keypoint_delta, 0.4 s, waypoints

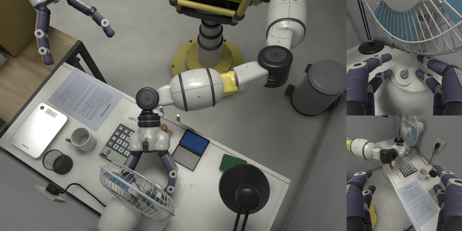R -391 779 604, 36 61 -70, -87 -3 -48, 202, tips 29 -117 235, 29 116 235, -29 116 235, -29 -116 235. L -156 1032 131, 0 39 -92, -100 0 0, 80, tips 29 53 234, 29 -53 235, -29 -53 235, -29 53 235. Camera 1116, -7 92 38, 100 7 0

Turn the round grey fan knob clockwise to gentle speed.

R500500500 L501502499495499501504499501t500501501i500500500m500500500r500500500
